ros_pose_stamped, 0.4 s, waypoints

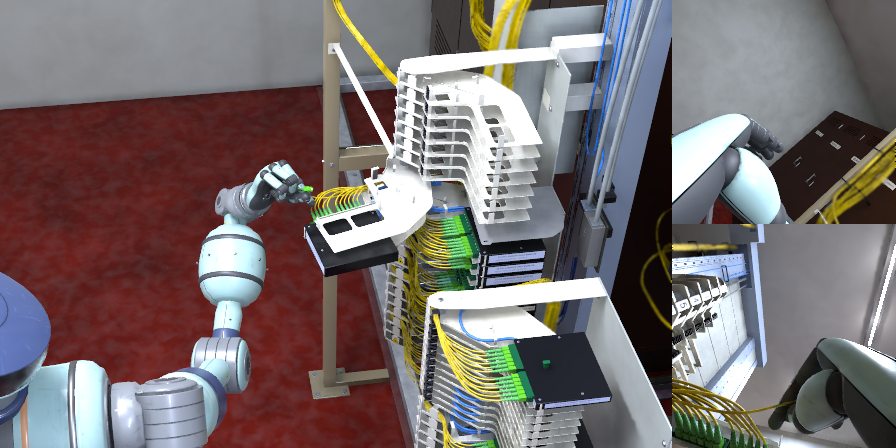R 473 -485 1097, -82 -57 9, 7 6 100, 0, tips 8 54 119, 20 34 118, 6 47 67, -10 43 56. L 513 113 1167, 21 -98 5, -96 -22 -20, 96, tips 15 12 123, 21 -106 124, 4 -106 125, -13 -107 122. Camera -992 -296 2306, 75 -12 -65, -15 -99 1
right_pose: {position: {x: 0.4727, y: -0.4848, z: 1.0967}, orientation: {x: 0.597, y: -0.315, z: -0.340, w: 0.655}}
right_gripper: {position: 0.0000}
right_thumb: {thumb_x: 0.0077, thumb_y: 0.0536, thumb_z: 0.1195}
right_index: {index_x: 0.0198, index_y: 0.0340, index_z: 0.1185}
right_middle: {middle_x: 0.0060, middle_y: 0.0471, middle_z: 0.0672}
right_ring: {ring_x: -0.0102, ring_y: 0.0426, ring_z: 0.0560}
left_pose: {position: {x: 0.5134, y: 0.1130, z: 1.1670}, orientation: {x: 0.492, y: -0.485, z: 0.606, w: 0.396}}
left_gripper: {position: 0.0960}
left_thumb: {thumb_x: 0.0150, thumb_y: 0.0120, thumb_z: 0.1231}
left_index: {index_x: 0.0211, index_y: -0.1056, index_z: 0.1242}
left_middle: {middle_x: 0.0040, middle_y: -0.1062, middle_z: 0.1253}
left_ring: {ring_x: -0.0126, ring_y: -0.1069, ring_z: 0.1215}

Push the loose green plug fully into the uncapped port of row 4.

right_pose: {position: {x: 0.4718, y: -0.4855, z: 1.0976}, orientation: {x: 0.597, y: -0.315, z: -0.340, w: 0.655}}
right_thumb: {thumb_x: 0.0171, thumb_y: 0.0700, thumb_z: 0.1119}
right_index: {index_x: 0.0221, index_y: 0.0223, index_z: 0.1103}
right_middle: {middle_x: 0.0060, middle_y: 0.0467, middle_z: 0.0655}
right_ring: {ring_x: -0.0102, ring_y: 0.0429, ring_z: 0.0558}
